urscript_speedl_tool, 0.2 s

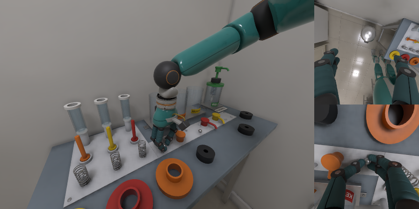R 28 276 282, 1 100 0, -76 0 -65, 5, tips 0 -12 145, 12 11 146, -12 9 146. L -475 -76 -24, 0 100 0, 71 0 70, 126, tips 0 75 145, 12 -74 147, -12 -74 147. Base. Head -45 24. Camera 293, 0 41 91, 100 0 0

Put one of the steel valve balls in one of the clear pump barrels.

speedl(in_tool([-0.005, 0.007, -0.067, 0.00, 0.00, -0.04]), a=5) # right
rq_move(255) # right
set_thumb([0.000, -0.014, 0.007]) # right
set_index([0.000, 0.016, 0.005]) # right
set_middle([0.000, 0.010, 0.007]) # right
speedl(in_tool([0.000, 0.000, 0.000, 0.00, 0.00, 0.00]), a=5) # left
rq_move(0) # left
set_thumb([0.000, 0.000, 0.000]) # left
set_index([0.000, 0.000, 0.000]) # left
set_middle([0.000, 0.000, 0.000]) # left
set_base([0.000, 0.000, 0.00])
set_head([0.00, 0.00])
